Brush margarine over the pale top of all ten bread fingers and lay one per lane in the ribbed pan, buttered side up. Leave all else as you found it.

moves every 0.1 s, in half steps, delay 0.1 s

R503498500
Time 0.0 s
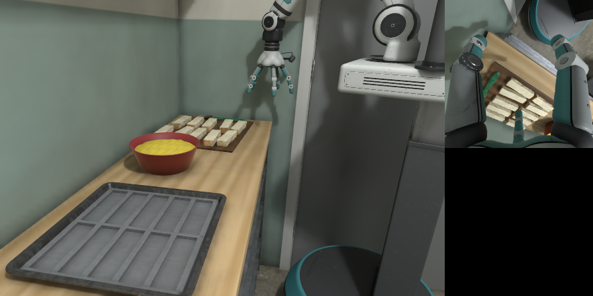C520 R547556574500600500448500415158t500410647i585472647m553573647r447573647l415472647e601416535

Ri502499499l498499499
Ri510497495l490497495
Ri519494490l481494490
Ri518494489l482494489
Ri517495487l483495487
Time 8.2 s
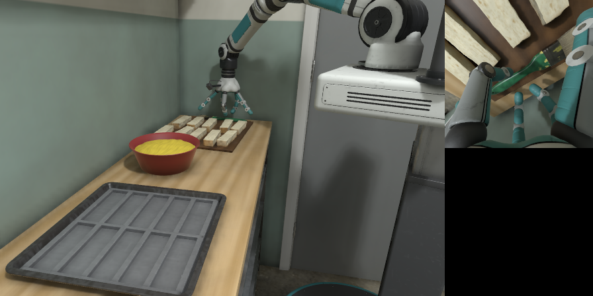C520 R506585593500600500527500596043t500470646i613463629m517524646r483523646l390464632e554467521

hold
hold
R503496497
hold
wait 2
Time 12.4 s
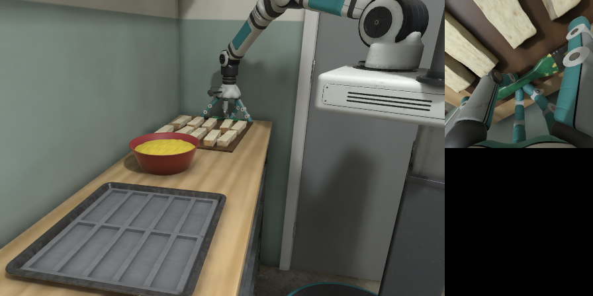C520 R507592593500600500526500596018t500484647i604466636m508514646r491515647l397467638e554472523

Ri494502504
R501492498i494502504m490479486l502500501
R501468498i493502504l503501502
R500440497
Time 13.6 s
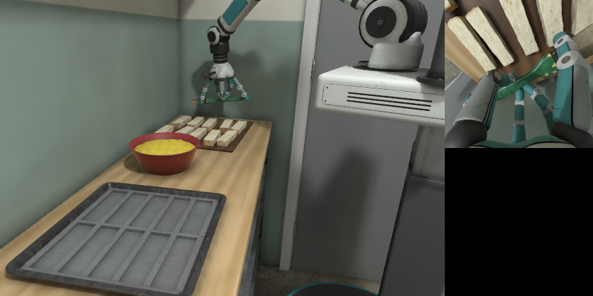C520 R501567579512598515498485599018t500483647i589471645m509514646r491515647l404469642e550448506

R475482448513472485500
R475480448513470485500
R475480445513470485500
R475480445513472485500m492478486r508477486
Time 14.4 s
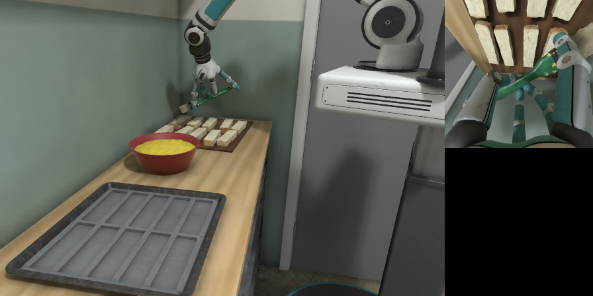C520 R490560558521588543452471583017t500483647i589471645m509514646r491515647l404469642e543439487

R475482448513472485500
R477482450513472485500
R477482450514470486500
R478482448514470486500
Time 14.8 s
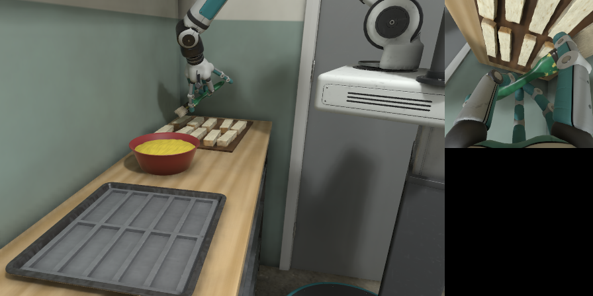C520 R484556547520580557431470566017t500483647i589471645m509513646r491515647l404469642e540437478

R478482448513472485500m493478486r506476486
R479482451513472485500
R479482451514472486500
R477482450514470486500
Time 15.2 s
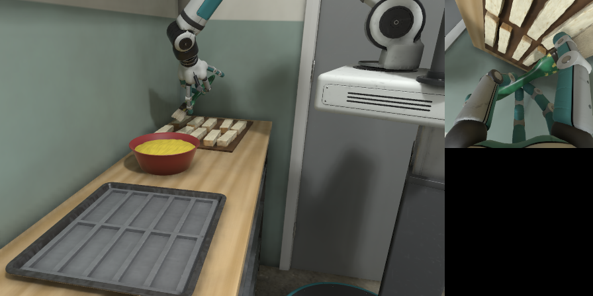C520 R478552536514571568416473546018t500483647i589471645m509513646r491514647l404469642e539435470

R480482449514470483500
R480482449513472485500m494478486
R479482451514472486500
R479482451514470486500
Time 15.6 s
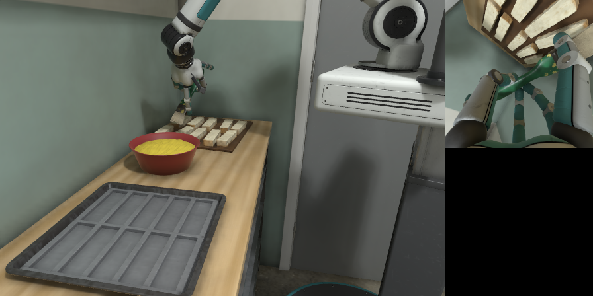C520 R472548523505561579404481521017t500483647i589471645m509513646r491514647l404469642e538434462

R479482451514470486500
R479482451514470486500
R478484445513470485500t500528481m495478487r505476486
R478484440513472485500
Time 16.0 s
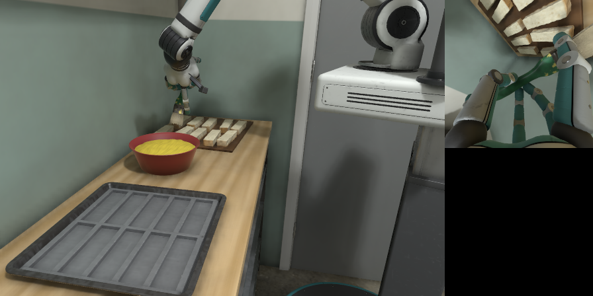C520 R467544512492553585400491496017t500483647i589471645m509513646r490514647l404469642e538433455

R475486427513472487500
R472492412511472491500
R471496403505476494500
R474500403503480497500
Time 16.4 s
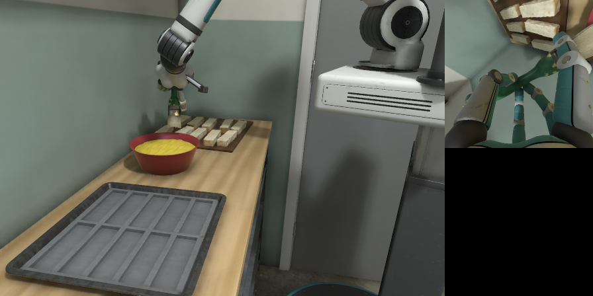C520 R460542493479547586403500476018t500483647i589471645m509513646r490514647l404469642e538433446

R480502421500484500500
R486502442500490500500m496478488r504476487
R493500471
R499500492
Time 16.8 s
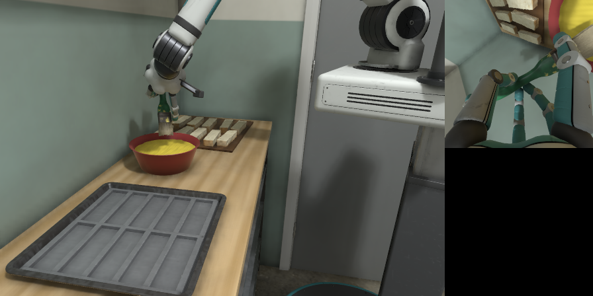C520 R456543480472547584405500468018t500483647i589471645m509513646r490514647l404469642e537435439

hold
R504498501499498502500
hold
R504496501500500500500
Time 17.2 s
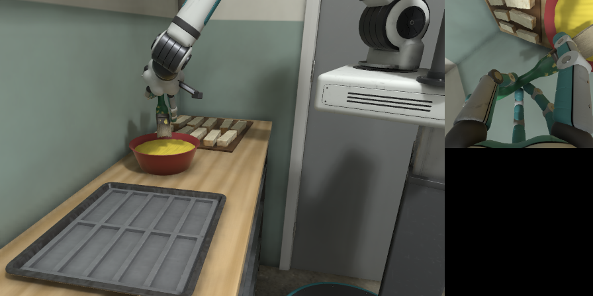C520 R456543480471547584405500468018t500483647i589471645m509513646r490514647l404469642e538434439

Rm497477487r503476487
R502502501
R502524504
R502546507
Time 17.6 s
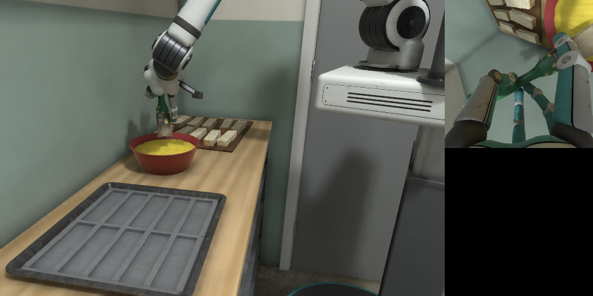C520 R456544480472547584405500468018t500483647i589471645m509513646r490514647l404469642e536436439

R502548507
R503536503
R503520503
R502508504
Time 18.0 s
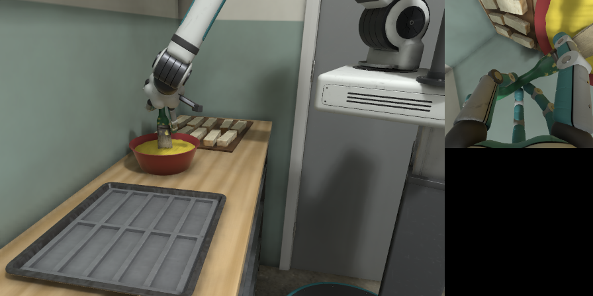C520 R456554481472547584405500468018t500483647i589471645m509513646r490514647l404469642e532441439

R500502513t500528480m498478488
R496498523
R493496530
R493492533
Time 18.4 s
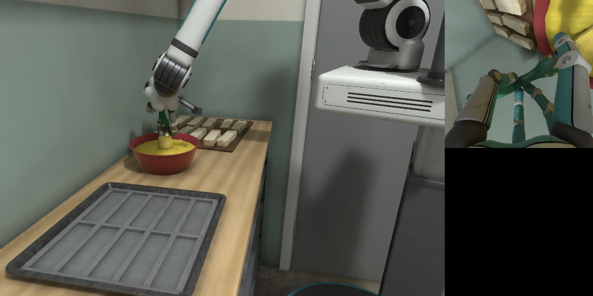C520 R455554484472547584405500468018t500483647i589471645m509513646r490514647l404469642e531441441

R494476526
R500458518
R514444514502502501500
R533440514500506500500t500529480m499478488r502476487
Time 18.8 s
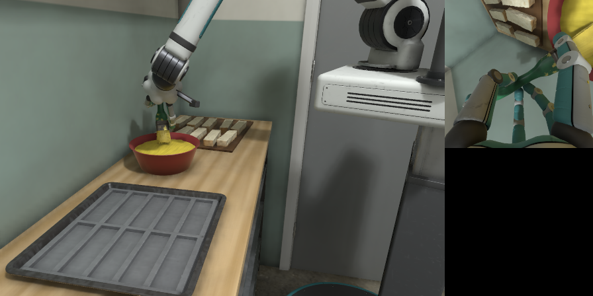C520 R454546490472547584405500469018t500482647i589471645m510513646r490514647l404469642e535437444

R563458519500512500500
R590482526499516502500
R600498534497520500500
R600504539493524499500
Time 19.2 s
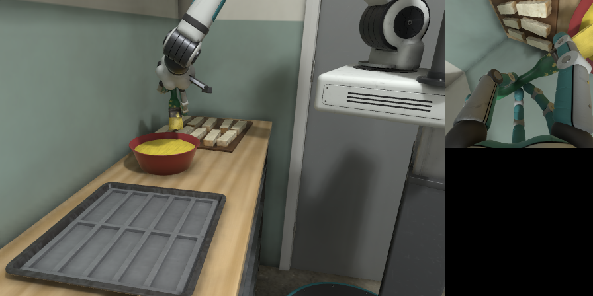C520 R469541494479548585403499477018t500482647i589471645m510513646r490514647l404469642e543429447

R598512545487528500500
R594514553484530500500
R590516557483530499500
R584516555483530499500
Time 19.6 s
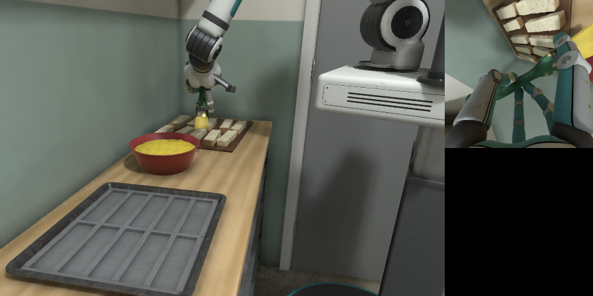C520 R489544505497556583400499497018t500482647i589471645m510513646r490514647l404469642e549424453

R571514546484526500500m499479489r501476488
R551510535487520500500
R529504519
R512500507
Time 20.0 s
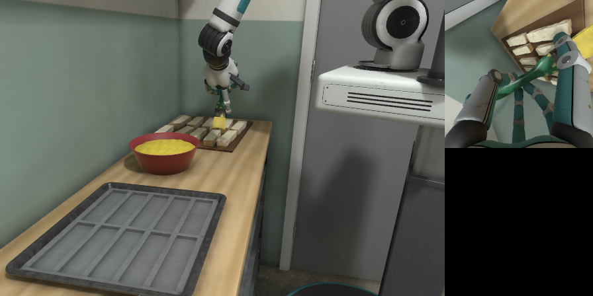C520 R503548514511564576401500514018t500482647i589471645m510513646r490514647l404469642e552422458

hold
hold
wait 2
R503498503
Rm500479489
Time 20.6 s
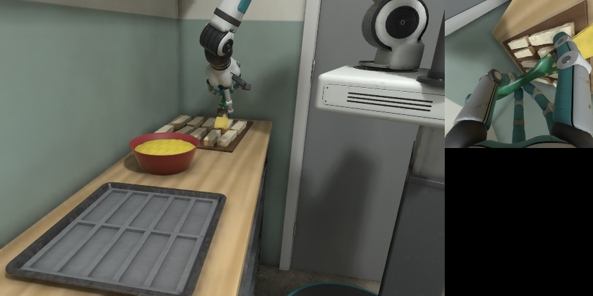C520 R503548514511564576401500514018t500482647i589471645m510513646r490514647l404469642e552422458

hold
R504498501
hold
R505500504500502500500
R509508523500510500500
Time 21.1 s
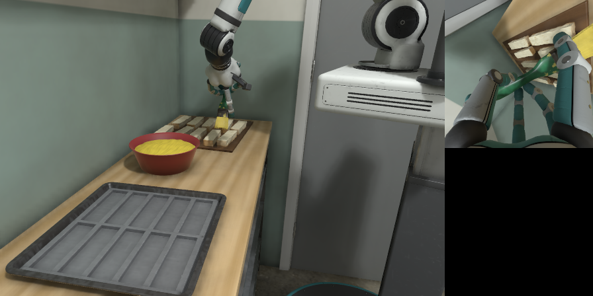C520 R504548514511564576401500514018t500482647i589471645m510513646r490514647l404469642e552422459

R515516544500516500500
R521526559500522500500t500530479m501479490r500476488
R523536563500524500500
R518546547500518500500
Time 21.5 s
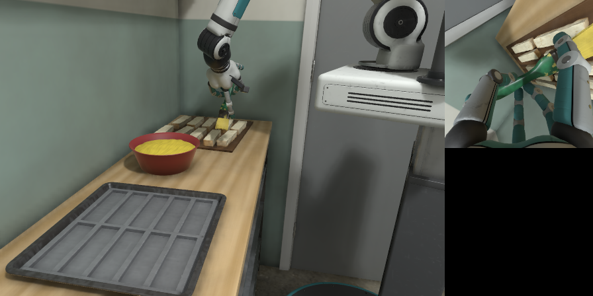C520 R507552524521564574404500528018t500483647i589471645m510513646r490514647l404469642e546427466

R509550526
R509542518499502502500
R512532520
R516516534
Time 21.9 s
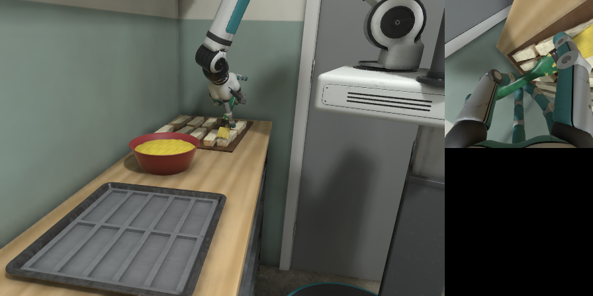C520 R509563531526564572406500533018t500483647i589471645m510513646r490514647l404469642e540434471

R520506548
R526498563
R529498574
R530498580
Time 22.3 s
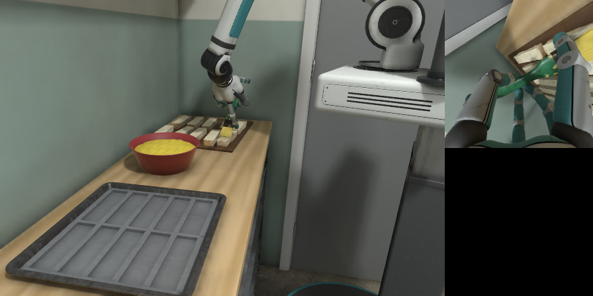C520 R513564542526565572406500533018t500483647i589471645m510513646r490514647l404469642e543434478

R530498577
R526498563503500500500
R519496542
R506484508
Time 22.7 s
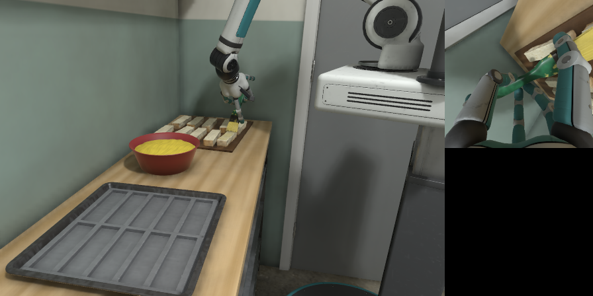C520 R519564558526564572406500533018t500483647i589471645m510513646r490514647l404469642e546435486

R494470476
R482474446
R475484427
R471494419
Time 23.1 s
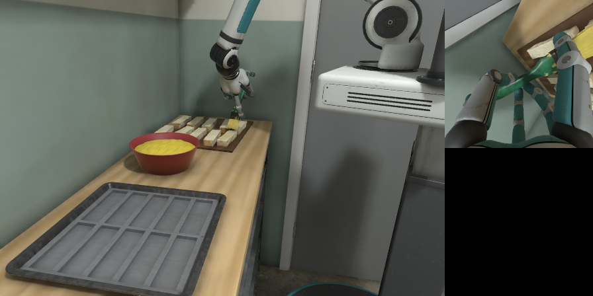C520 R516560550525564572406500533018t500483647i589471645m510513646r490514647l404469642e546432479

R473500417m502479490r499476488
R474504419
R475508427
R488518464
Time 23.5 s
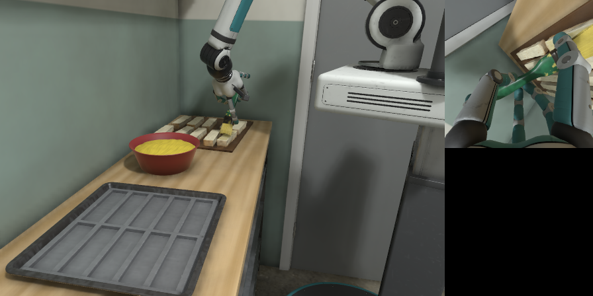C520 R510560532526564573406500533018t500483647i589471645m510513646r490514647l404469642e542432470

R505526507
R518518544
R522502552
R505478504
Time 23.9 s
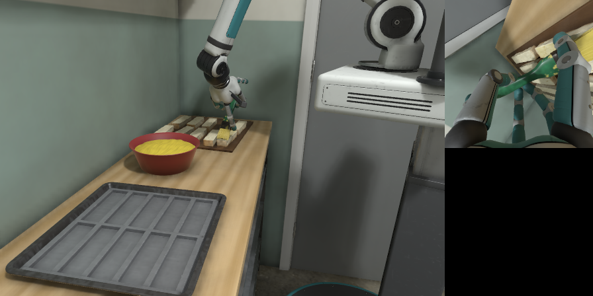C520 R510564535526564572406500533018t500483647i589471645m510513646r489514647l404469642e541434474

R485468449
R486492457
R502522501
R513524537
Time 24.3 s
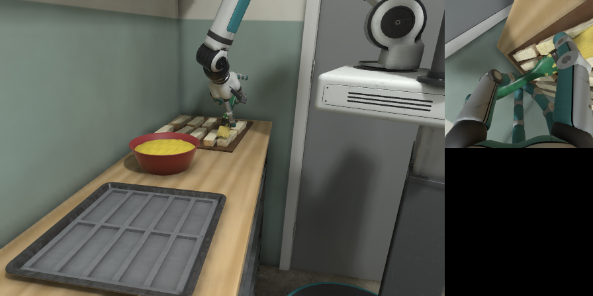C520 R509562530526564573406500533018t500483647i589471645m510513646r489514647l404469642e540434470

R522510552
R527498564
R531496573
R531498578m503479491
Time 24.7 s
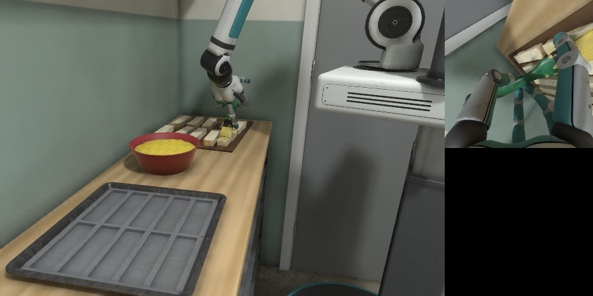C520 R513564542526564572406500534018t500483647i589471645m510513646r489514647l404469642e543434478

R531500578
R526500566
R518496544
R506482508
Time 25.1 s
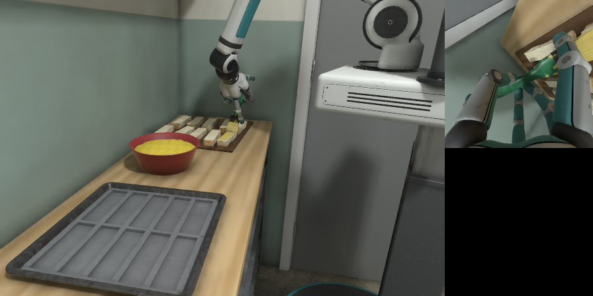C520 R518564557526564572406500534018t500483647i589471645m510513646r489514647l404469642e546435486

R497470487
R504476514506496499500
R517492551507494498500
R520514554504496498500
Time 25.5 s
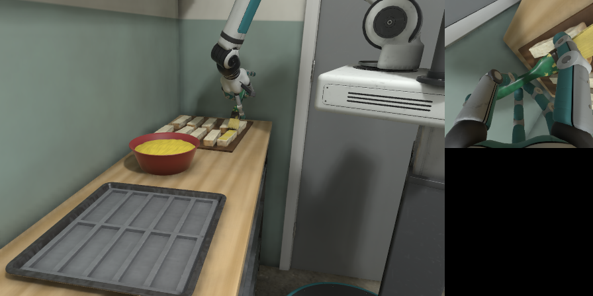C520 R520560562524562574405500531018t500483647i589471645m510513647r490514647l404469642e548434486

R513522537
R511514533
R515504544
R522500560
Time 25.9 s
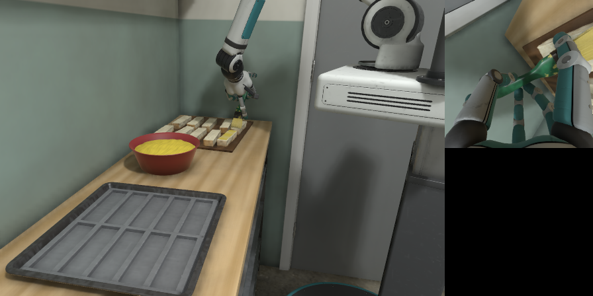C520 R522563569524562575405500530018t500483647i589471645m510513646r489514647l404469642e548437492

R528500573
R530500580
R527498577
R522498560
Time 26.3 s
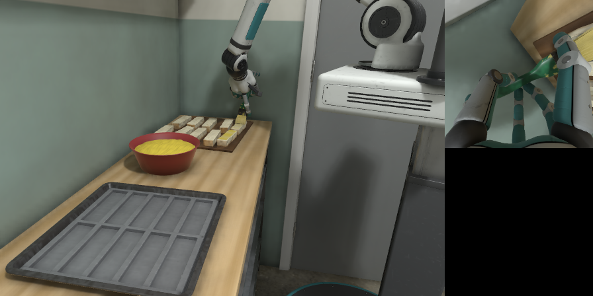C520 R527563586524562575405500531018t500483647i589471645m510513646r489514647l404469642e552440500

R516494540
R502476504
R489458470
R472462443503494500500
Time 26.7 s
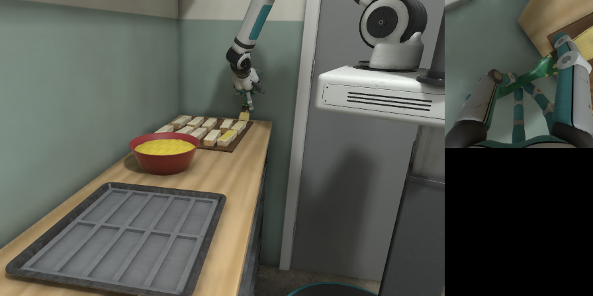C520 R528559590524562575405500530018t500483647i589471645m510513647r489514647l404469642e554437499

R460476430504490501500
R449484421506488499500
R444484417506486499500
R444482414506486499500
